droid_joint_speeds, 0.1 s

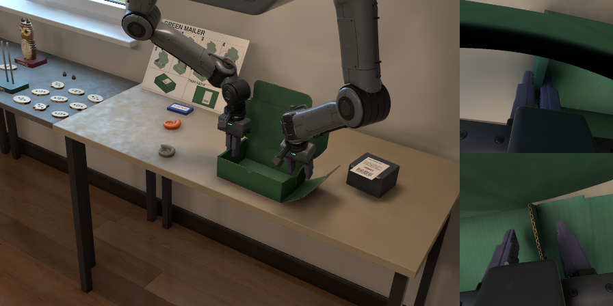R joints -9 23 -60 85 26 -47 42, 258 -113 60, 39 0 -92, 0 -100 0, 49. L joints 9 28 -67 84 -36 -56 99, 229 119 61, 0 0 -100, -2 -100 0, 10. Torso joints 750. Base. Camera -1133 -727 973, 73 46 -50, 55 -83 5

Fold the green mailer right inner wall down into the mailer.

[0.00, 0.00, 0.00, 0.00, 0.00, 0.00, 0.00, 0.36, 0.00, 0.00, 0.00, 0.00, 0.00, 0.00, 0.00, 0.90, 0.000, 0.000, 0.000, 0.00]
